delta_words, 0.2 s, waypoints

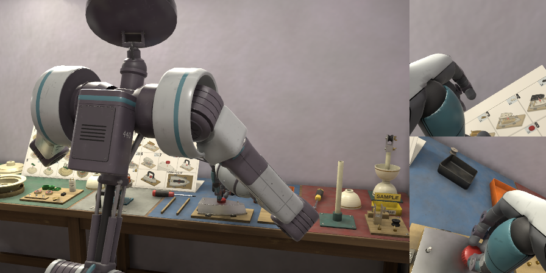R 72 591 1707, 1 100 1, 54 -1 84, 12, tips 21 41 153, 34 74 154, 9 72 152. L -216 334 2040, 9 93 35, -23 36 -90, 39, tips 22 -17 145, 22 -99 147, 9 -54 92. Base. Camera 677, 0 20 98, 100 0 0

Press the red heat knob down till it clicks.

R right 1 down 1 away 1 tipaway 0 open 1t500501500i500500500m500505506 L down 2 away 2 tipaway 0 open 1t500500501i500501500m500500500 B500500500
